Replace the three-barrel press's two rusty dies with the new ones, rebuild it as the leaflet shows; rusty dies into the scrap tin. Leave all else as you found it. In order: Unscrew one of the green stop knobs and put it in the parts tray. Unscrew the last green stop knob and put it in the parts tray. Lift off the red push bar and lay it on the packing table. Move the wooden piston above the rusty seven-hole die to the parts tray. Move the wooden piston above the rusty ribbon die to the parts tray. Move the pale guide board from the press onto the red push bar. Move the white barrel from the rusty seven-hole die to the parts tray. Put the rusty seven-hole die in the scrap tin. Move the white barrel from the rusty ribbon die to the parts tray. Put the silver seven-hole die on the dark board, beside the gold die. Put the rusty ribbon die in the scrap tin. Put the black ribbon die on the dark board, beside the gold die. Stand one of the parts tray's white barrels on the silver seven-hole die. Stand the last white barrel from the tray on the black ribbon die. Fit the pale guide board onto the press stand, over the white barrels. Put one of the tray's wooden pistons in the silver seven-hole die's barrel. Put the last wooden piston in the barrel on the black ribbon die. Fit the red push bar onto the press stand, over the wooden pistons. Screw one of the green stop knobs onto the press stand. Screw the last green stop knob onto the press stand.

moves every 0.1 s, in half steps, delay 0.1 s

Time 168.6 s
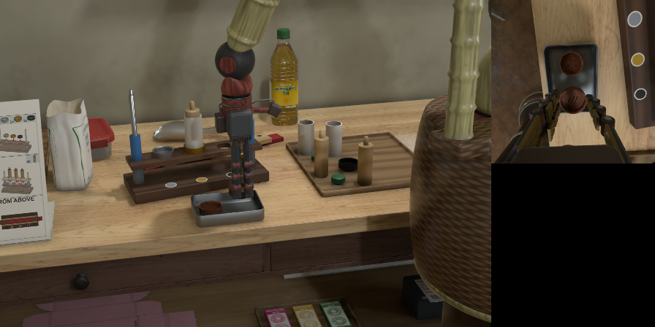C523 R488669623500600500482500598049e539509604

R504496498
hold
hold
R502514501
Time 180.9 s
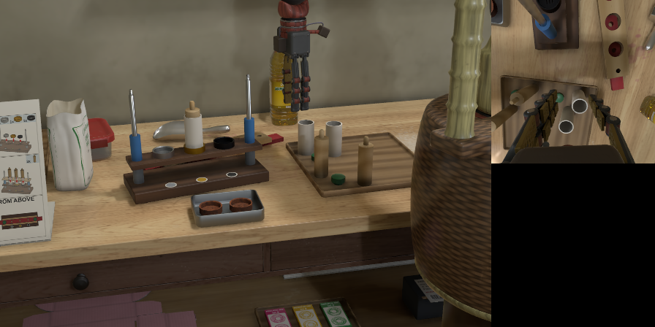C523 R523647701500600499464500593060e568503642

R529530521
R515518510
R506510502
hold
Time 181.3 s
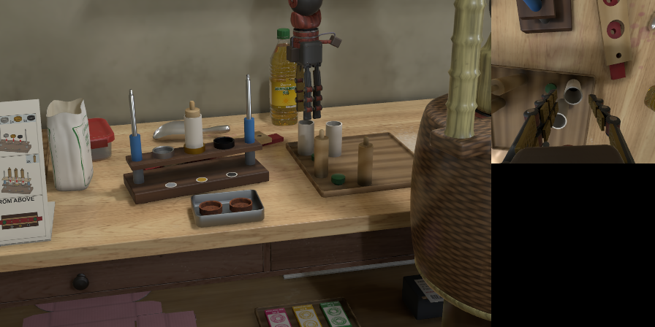C523 R530654707500600499465501594060e570508647

R501500498
hold
hold
R503520499
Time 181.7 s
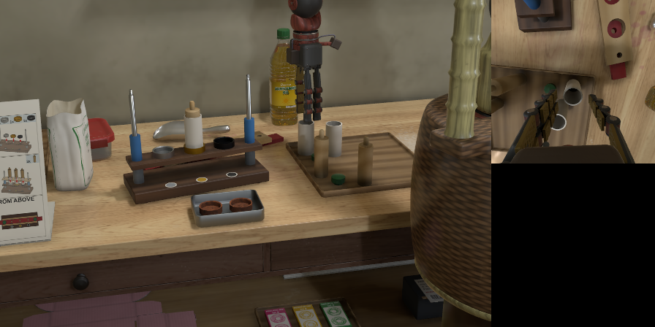C523 R530655707500600500465500594060e569509647

R503544499
R504554498
R502542501
R503522499
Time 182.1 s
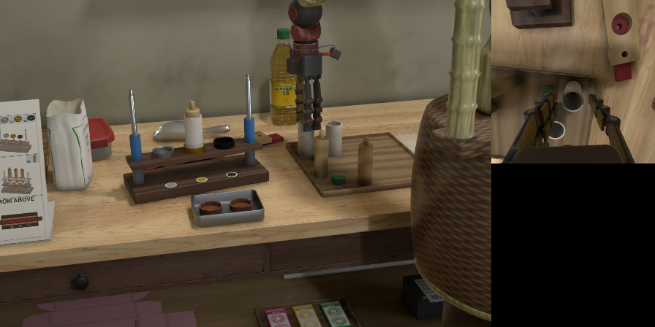C523 R530662707501600500465500594060e568514650

hold
hold
R504496498501500503473
hold
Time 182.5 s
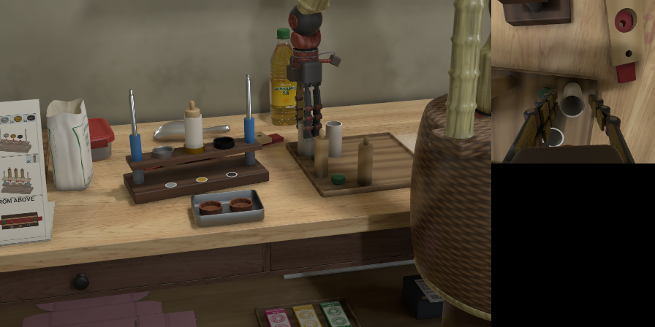C523 R530666707500600500465500594060e567516651

R503498499500500500500
hold
hold
R501496498
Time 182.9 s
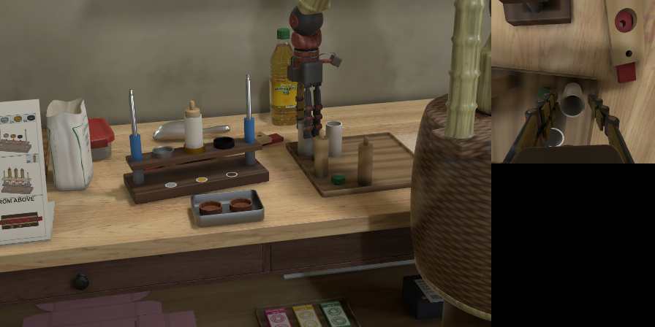C523 R530666707500600500465500594058e567516651

hold
hold
hold
hold
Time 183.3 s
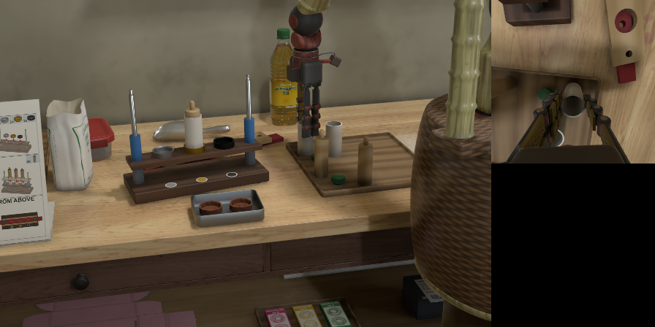C523 R530666707500600500465500594040e567516651

R503496499500500500490
hold
hold
hold
hold
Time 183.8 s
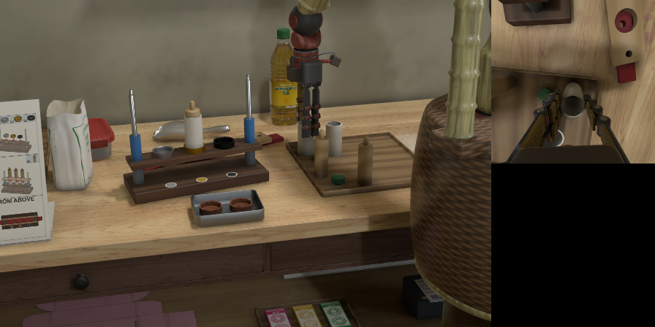C523 R530666707500600500465500594040e567516651

hold
R503484499
R499474497
R487468494
R469468490
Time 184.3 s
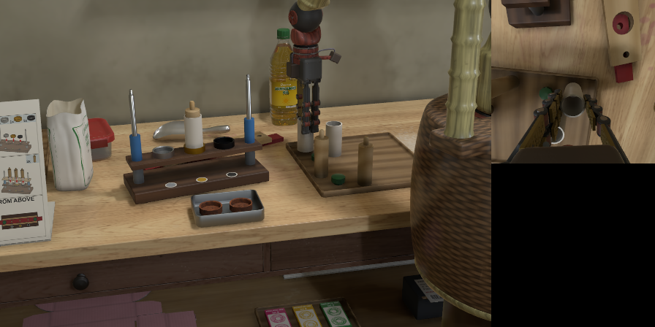C523 R530663707500600500465500594040e568514650

R440460483
R418454476
R404452472
R402454471
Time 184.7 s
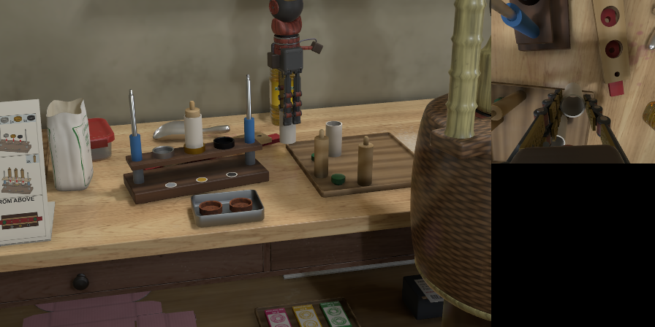C523 R518657704500600500465500594040e563512645

R402454471
R402454471
R401454470
R401458466
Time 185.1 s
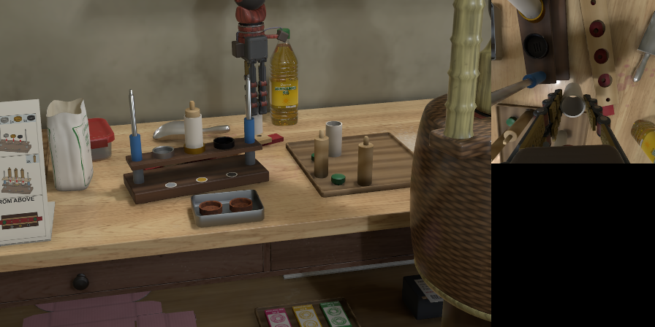C523 R494647697501600500465500594040e554511639

R400458463
R401458461
R404456461
R405456459
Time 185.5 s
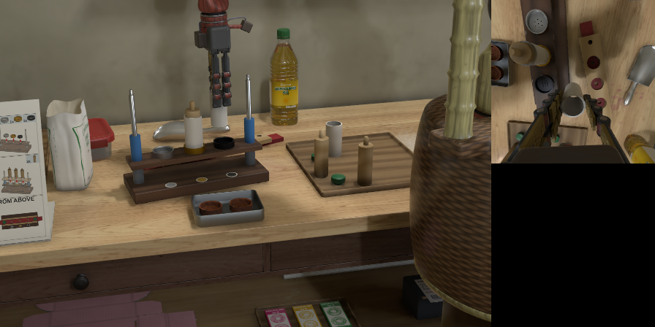C523 R472638689501600500465500594040e544514633

R409456454
R411460446
R420474432
R432490421
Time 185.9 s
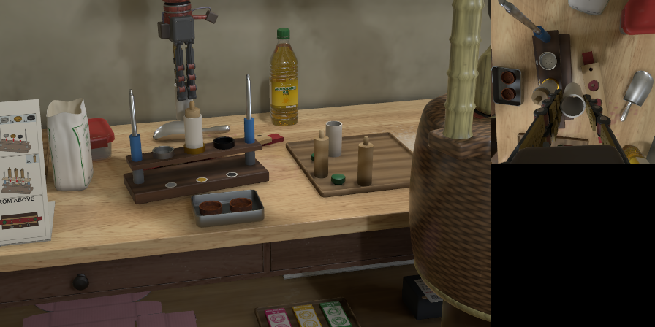C523 R455631680501600500465500594040e535518627

R456516413
R476534414
R493540432
R501532458
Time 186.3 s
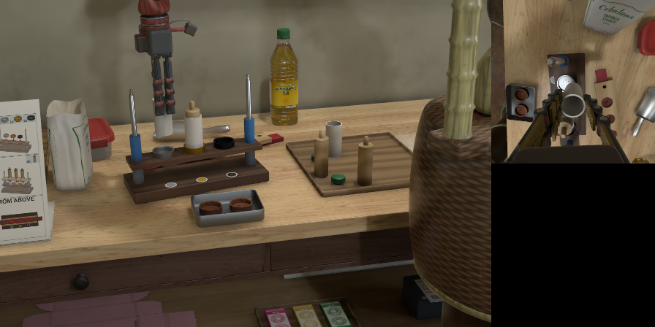C523 R443636661500600500465500594040e529520619

R505520482
R504512493
hold
R504498498
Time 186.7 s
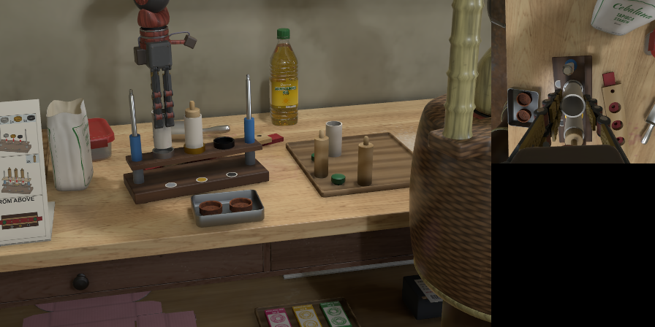C523 R443640657500600500465500594040e528521617

hold
hold
hold
hold
R502502501
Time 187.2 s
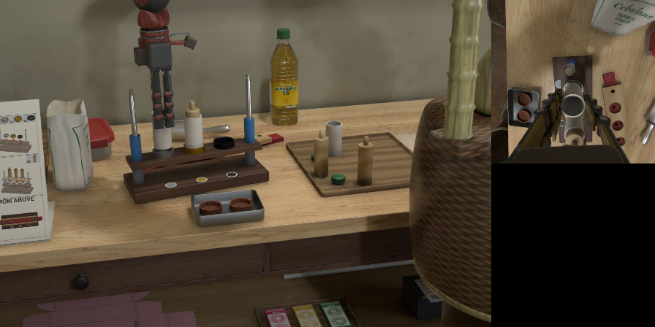C523 R443640657500600500465500594040e528521617

R502510501
R503514499
R504512498
R504506498
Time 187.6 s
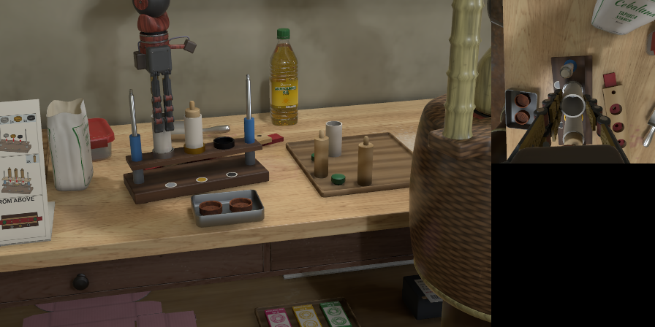C523 R443643658500600500465500594040e527523617

hold
hold
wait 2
R506502499
R507506497500500500516
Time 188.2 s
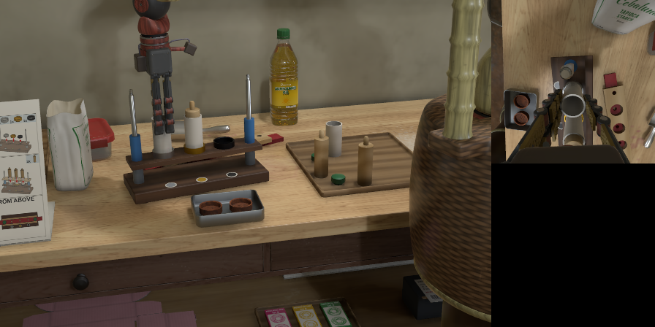C523 R443644657500600500465500594040e527524617

R507506497
hold
hold
hold
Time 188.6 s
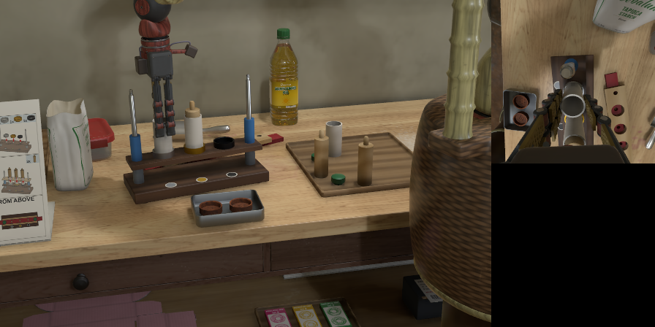C523 R443646657500600500465500594043e527524617

hold
hold
hold
hold
R503484499
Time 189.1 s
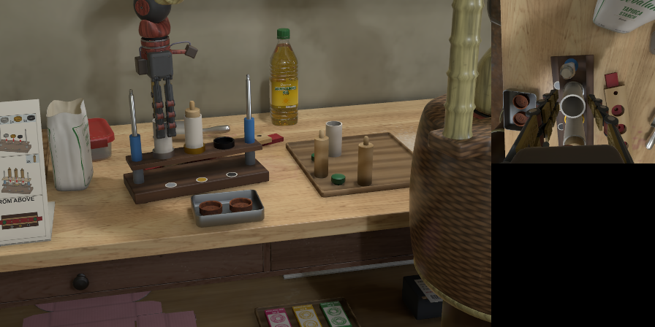C523 R443646657500600500465500594056e527524617

R503472499
R503454499
R507444500500500500504
R523434508
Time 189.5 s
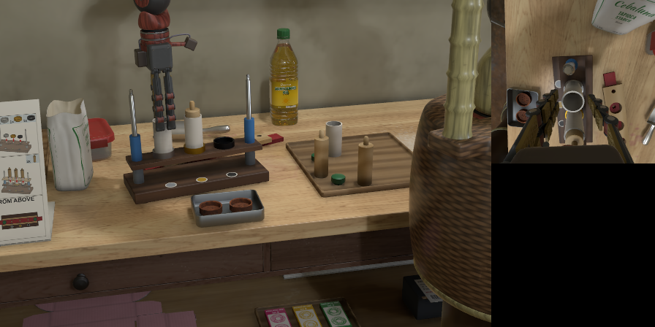C523 R443640657500600500465500594056e528522617

R549436517
R577446528
R596460535
R607480537
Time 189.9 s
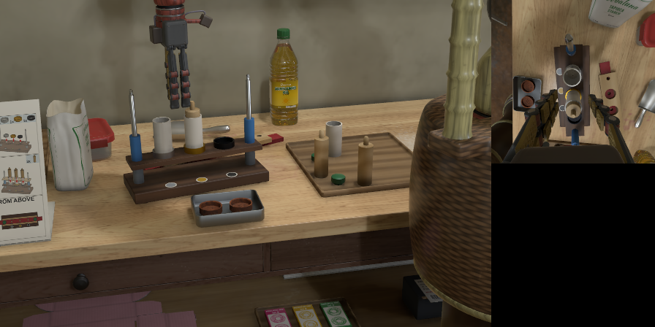C523 R455628662499600500465500594060e536509617

R608498538
R607514537
R605522536
R607524537
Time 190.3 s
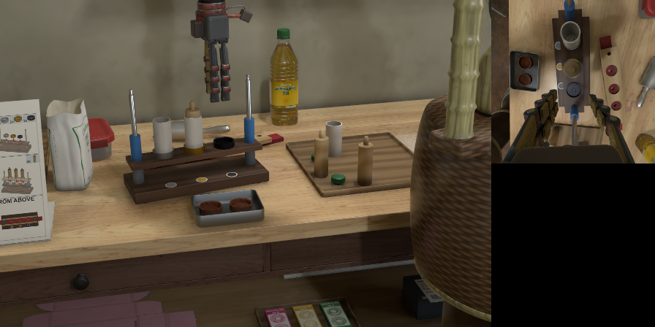C523 R477629670499600500465500594060e547500620

R607524537
R606524539
R606526539
R606526539
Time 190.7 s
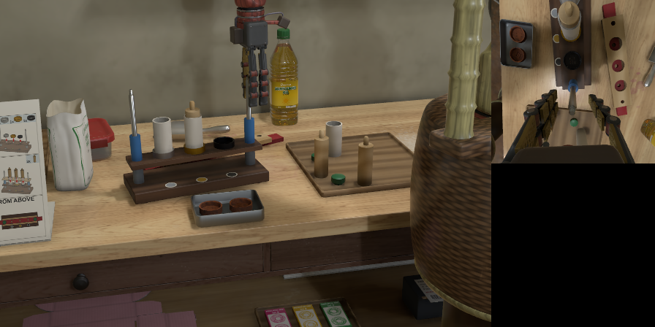C523 R499635678499600500465500594060e557496625

R603526539
R601528543
R599528549
R597530552
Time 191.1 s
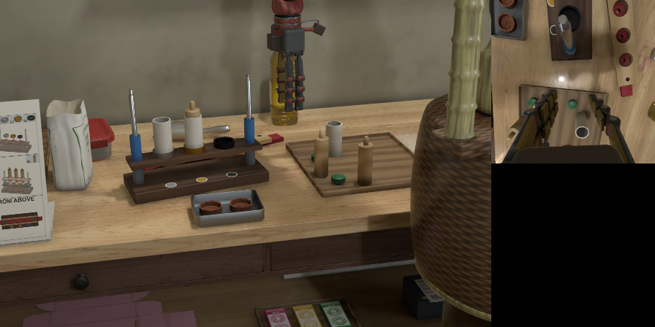C523 R520642688499600500465500593060e566496632

R595532551
R594534550
R589532547
R570530535
